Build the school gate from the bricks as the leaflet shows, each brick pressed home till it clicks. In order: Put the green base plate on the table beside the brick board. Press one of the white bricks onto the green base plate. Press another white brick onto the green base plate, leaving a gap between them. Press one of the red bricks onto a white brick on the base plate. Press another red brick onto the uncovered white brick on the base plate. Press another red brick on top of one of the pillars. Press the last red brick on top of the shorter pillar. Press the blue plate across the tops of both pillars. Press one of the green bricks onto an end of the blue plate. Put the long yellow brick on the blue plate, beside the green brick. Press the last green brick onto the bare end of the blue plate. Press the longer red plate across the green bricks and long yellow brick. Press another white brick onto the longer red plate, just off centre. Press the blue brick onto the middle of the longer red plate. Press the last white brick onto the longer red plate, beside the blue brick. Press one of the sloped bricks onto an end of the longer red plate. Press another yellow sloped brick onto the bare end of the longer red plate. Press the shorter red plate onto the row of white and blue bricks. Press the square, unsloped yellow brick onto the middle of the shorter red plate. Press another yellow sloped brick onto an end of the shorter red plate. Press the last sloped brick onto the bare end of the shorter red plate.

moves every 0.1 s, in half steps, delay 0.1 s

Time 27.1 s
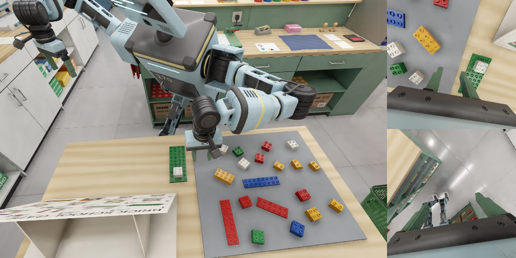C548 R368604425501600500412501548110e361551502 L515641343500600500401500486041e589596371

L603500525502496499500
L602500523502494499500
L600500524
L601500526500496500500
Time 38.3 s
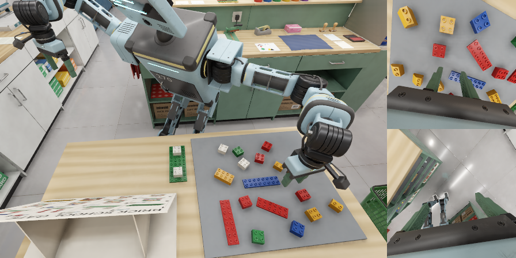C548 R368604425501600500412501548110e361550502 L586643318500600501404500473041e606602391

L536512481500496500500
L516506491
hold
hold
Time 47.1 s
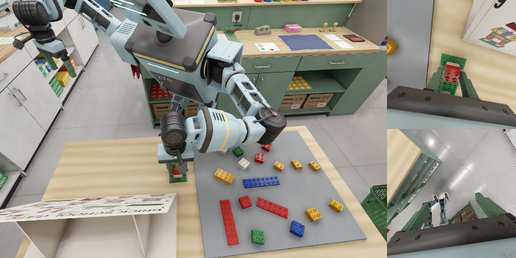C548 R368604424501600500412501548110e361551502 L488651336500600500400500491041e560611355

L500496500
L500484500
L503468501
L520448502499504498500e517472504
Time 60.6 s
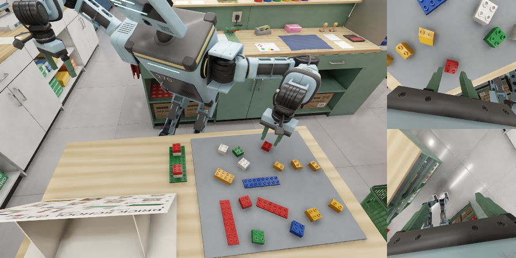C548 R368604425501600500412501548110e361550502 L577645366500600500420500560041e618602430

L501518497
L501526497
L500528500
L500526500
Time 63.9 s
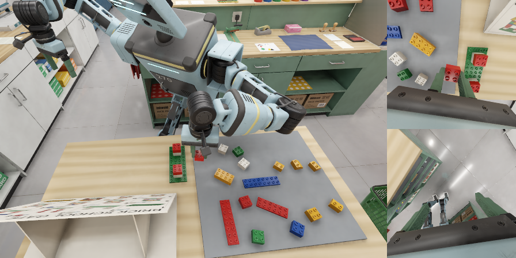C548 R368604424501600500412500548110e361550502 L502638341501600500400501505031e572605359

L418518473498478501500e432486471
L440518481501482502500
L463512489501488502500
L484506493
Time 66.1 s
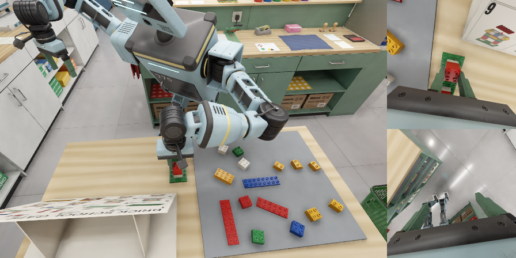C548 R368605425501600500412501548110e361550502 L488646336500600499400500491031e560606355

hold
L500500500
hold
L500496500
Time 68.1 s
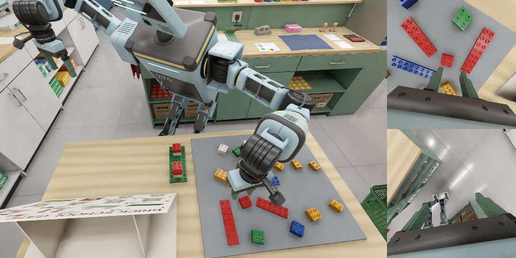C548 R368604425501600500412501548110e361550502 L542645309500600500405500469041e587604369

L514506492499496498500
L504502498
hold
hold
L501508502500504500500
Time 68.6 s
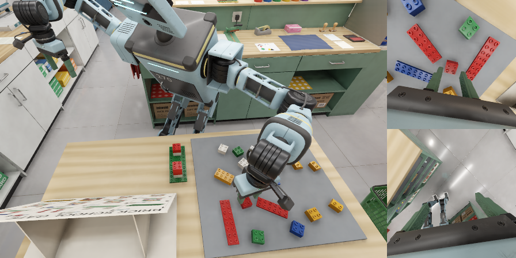C548 R368604425501600500412501548110e361550502 L544645308500600500405500467041e588604370

L502518506500508500500
L502528504e509496507
L500530500e503500503
L500528500
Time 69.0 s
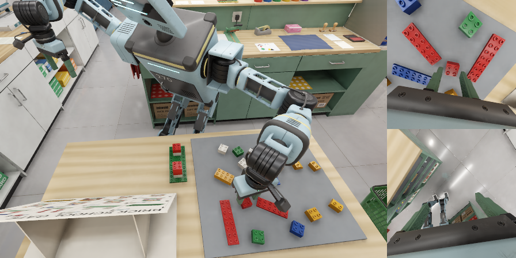C548 R368605425501600500412501548110e361551502 L544650309500600500404500471041e589604371

L500526500
L502516499
L500510500
hold
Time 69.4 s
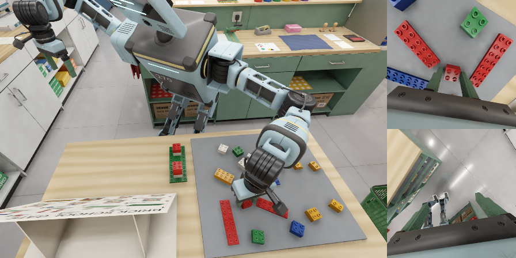C548 R368604425501600500412501548110e361551502 L544654309500600500404500471041e589605371

hold
L500500500500500500460
hold
hold
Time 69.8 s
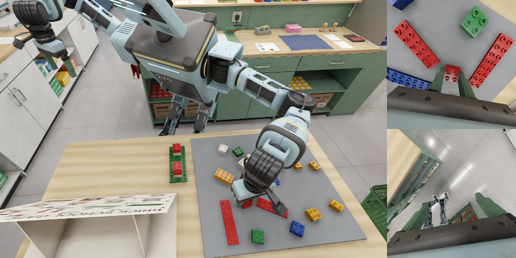C548 R368604425501600500412501548110e361551502 L544655309500600500404500471031e589605371

hold
L500498500
L500486500
L500468500
L497442503
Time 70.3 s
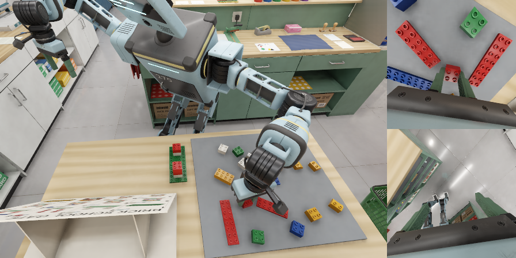C548 R368604424501600500412500548110e361551502 L544651309500600500404500471031e589605371

L491424510500502500500
L469434530500506500500
L445456550500508500500
L432478560500506500500
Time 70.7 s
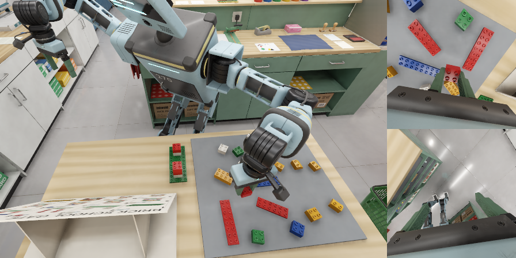C548 R368604425501600500412500548110e361551502 L538638315500600500403500474031e588602370

L427490564500506500500e490492491
L426496567502508499500e487492490
L426496567502508499500
L426496567502506499500
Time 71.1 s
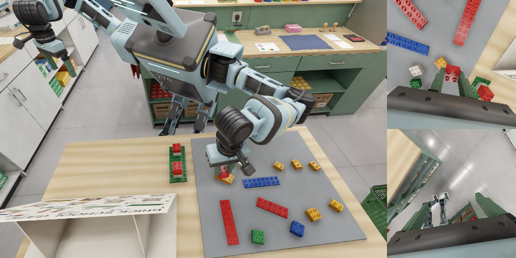C548 R368604425501600500412500548110e361550502 L521636329501600499402501479031e585601367

L426496567502506499500
L426496567501508502500
L426496567501508502500
L426498567500506500500e450486473
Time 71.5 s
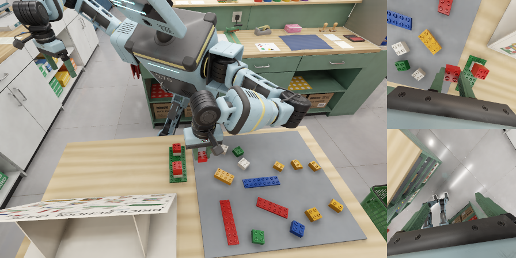C548 R368604425501600500412500548110e361550502 L505635343500600500401500484031e576600362

L425502565502506499500
L431506563502508499500
L438510555500506500500
L454508540501506502500
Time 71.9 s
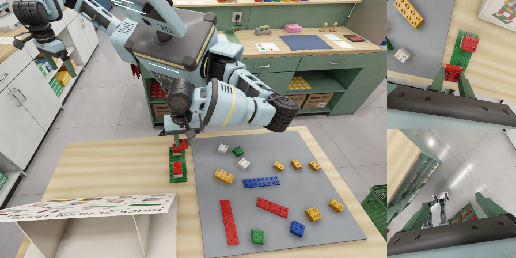C548 R368605425501600500412500548110e361550502 L489636357501600500401501489031e564599356

L471508525
L487504512500502500500
L497502503
hold
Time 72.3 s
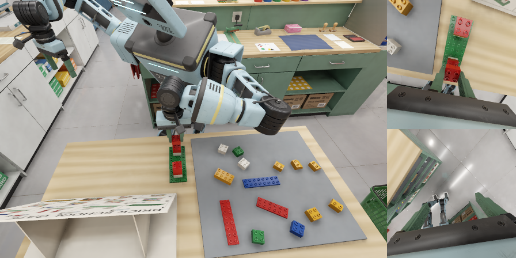C548 R368604425501600500412500548110e361550502 L485637360501600500400501491031e560599355

hold
L500514500
L499526498
L499528498
L500524500
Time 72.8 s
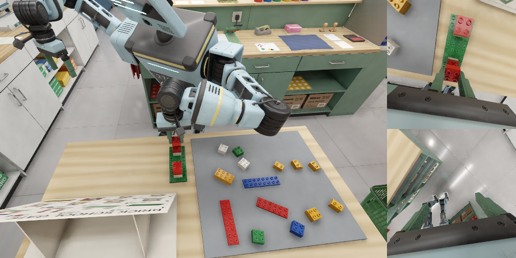C548 R368604425501600500412501548110e361550502 L485641360501600500400501491031e560601355

L500518500
L500512500
L500512500
L500514500
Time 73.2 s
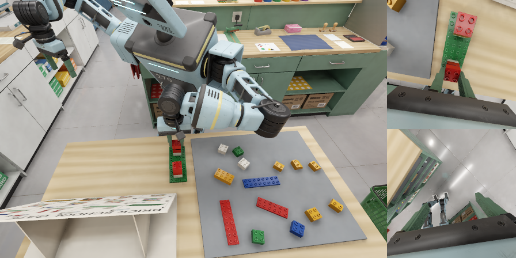C548 R368604425501600500412501548110e361550502 L485644360501600500400501491031e560602355

L500518500
L500520500
L500518500
hold
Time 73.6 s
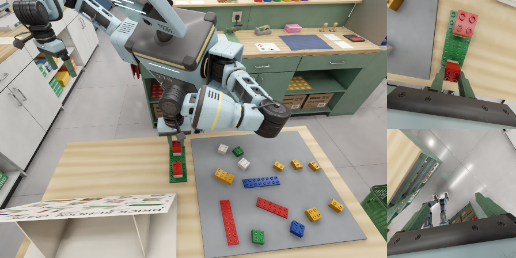C548 R368604425501600500412501548110e361550502 L485645360500600499400500491031e561603355

hold
L500510500
L500502500502500499510
L500500500
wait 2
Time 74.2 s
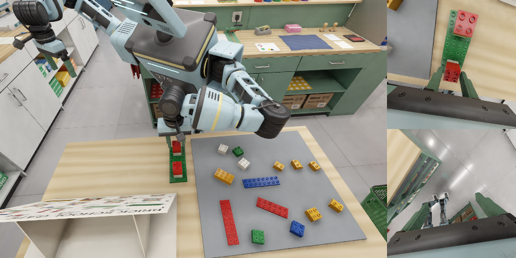C548 R368604424501600500412501548110e361550502 L485645360500600500400500491041e561603355

L500498500
L500490500
L500476500
L504456498500504500500
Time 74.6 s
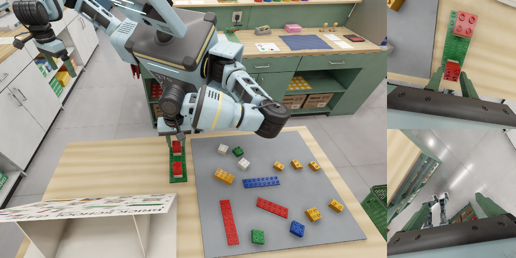C548 R368604424501600500412501548110e361550502 L485643360500600500400500491041e560602355

L511446495500510500500e508472503
L533458485500522500500e526478511
L555480476499532498500
L567496468500536500500
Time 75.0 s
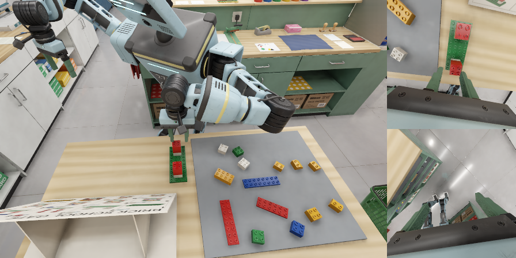C548 R368604425501600500412501548110e361551502 L492634357501600500400501506041e566598357

L569506468500538500500
L569510468500538500500
L567510468500538500500
L567510468500538500500
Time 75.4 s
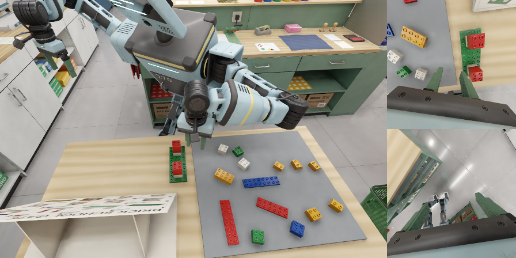C548 R368604425501600500412501548110e361551502 L507636350500600500406500534041e580601364

L567510468500538500500
L567508468500538500500
L567508468500538500500
L567508468497538499500
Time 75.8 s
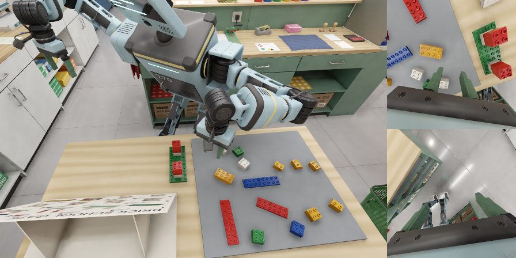C548 R368604425501600500412501548110e361551502 L522638343500600500420500559041e590603372

L569510468497538499500
L569510468500538500500
L567508468500538500500
L567508468500538500500
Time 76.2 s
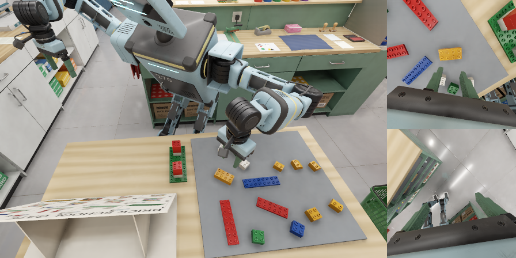C548 R368604425501600500412501548110e361551502 L537640337500600500440500580041e598604380

L567510468500538500500
L567512468500540500500
L565514469500540500500
L561516471497538499500
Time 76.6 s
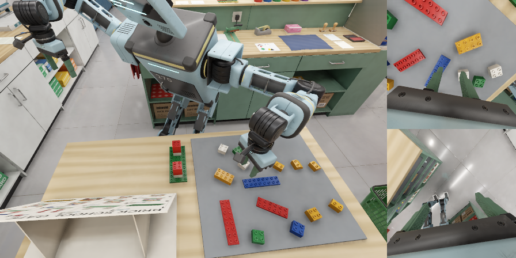C548 R368604425501600500412501548110e361551502 L552642330500600501465499594041e603603385

L556518473497536499500
L539514480500530500500
L523508488500522500500
L511504495500512500500
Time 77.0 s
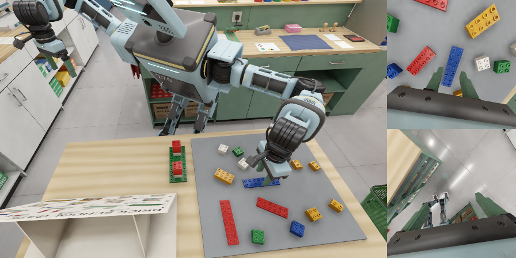C548 R368604425501600500412501548110e361551502 L561645326500600500487500599041e604603388

L504502498
hold
hold
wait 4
L502508506
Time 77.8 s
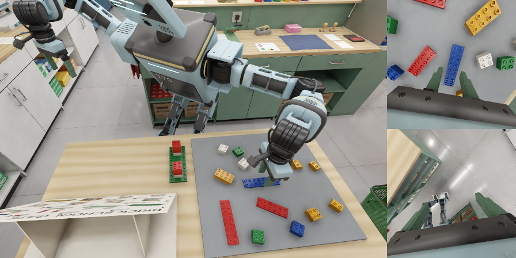C548 R368604425501600500412501548110e361551502 L562645326500600500489500599041e604603388

L506518509
L507528506
L503534503
L500534500
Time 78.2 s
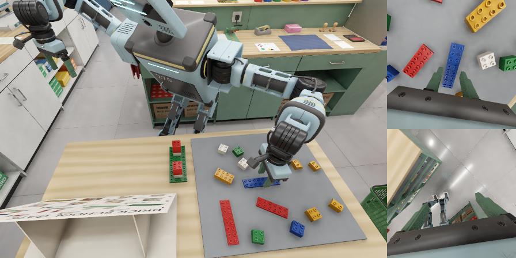C548 R368604425501600500412501548110e361551502 L563651327500600500489500599041e606603390

L500528500
L500518500
L500510500
hold
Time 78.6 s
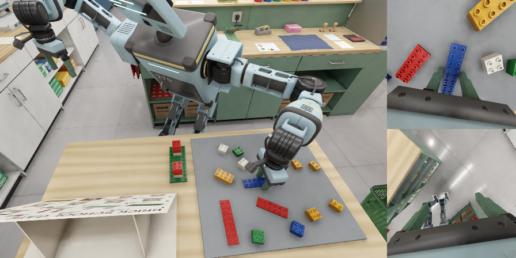C548 R368604425501600500412501548110e361551502 L563655327500600500489500599041e606604390

hold
L498502501500500500460
hold
L500502500
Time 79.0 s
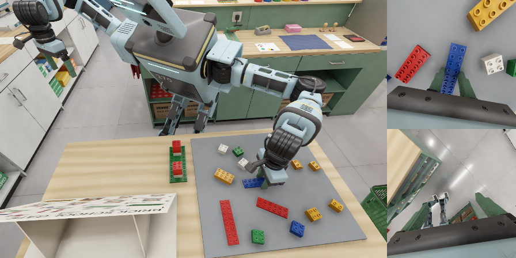C548 R368604425501600500412501548110e361551502 L562655327500600500489500599031e606604390

hold
L500496500
L500486500
L500466500500498500500
L500446500500494500500
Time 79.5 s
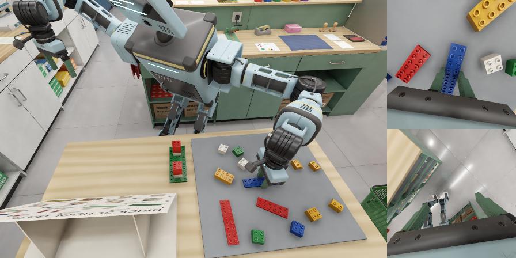C548 R368604424501600500412501548110e361551502 L562653327500600500489500599031e606603390

L491438504500486500500
L475438508500474500500
L458452513499466498500
L442474517500464500500
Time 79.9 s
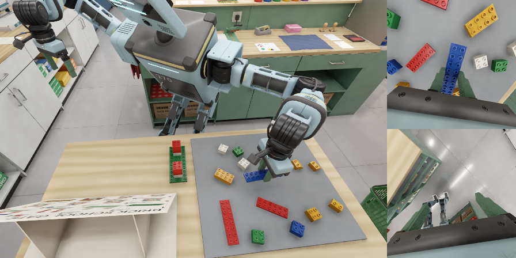C548 R368604425501600500412500548110e361551502 L559640328500600499474500597031e604603387

L432490519502462499500
Re500498500 L428494520502462499500e476496469
L427496521500462500500
L428494520498462501500
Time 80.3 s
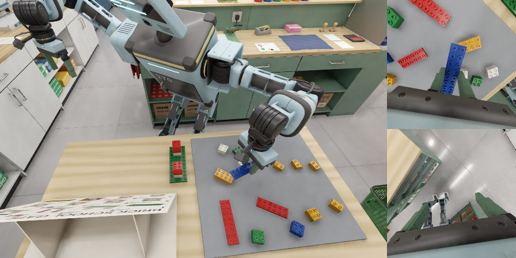C548 R368604424501600500412500548110e361550502 L544637332501600500448501586031e598603380

L429498522501462502500
L429496522501462502500
L428496520500460500500
L428496520500460500500
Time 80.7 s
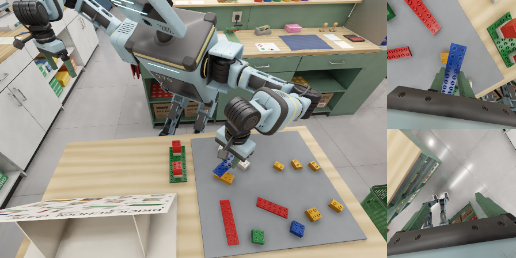C548 R368604425501600500412500548110e361550502 L528637337500600499426501567031e591603372

L428496520500462500500e454492462
L430498520500462500500
L429498522501462502500
L429500522503462501500
